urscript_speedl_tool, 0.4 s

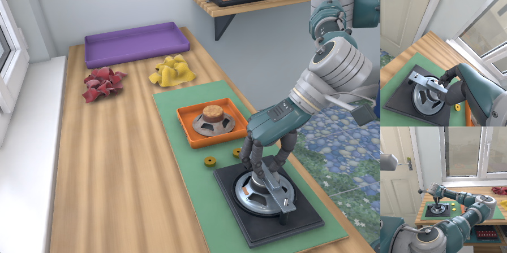R 110 429 434, -8 100 1, -97 -8 -21, 14, tips 15 30 124, 25 59 126, 7 60 123, -10 43 56, -22 42 51. Camera 521, -5 59 80, 100 8 0

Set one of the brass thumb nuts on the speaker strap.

speedl(in_tool([0.001, 0.002, -0.031, 0.01, 0.00, 0.00]), a=5)
rq_move(106)
set_thumb([0.000, -0.052, 0.000])
set_index([-0.002, 0.061, -0.003])
set_middle([0.000, 0.058, 0.004])
set_ring([0.000, -0.006, 0.020])
set_little([0.001, -0.004, 0.010])
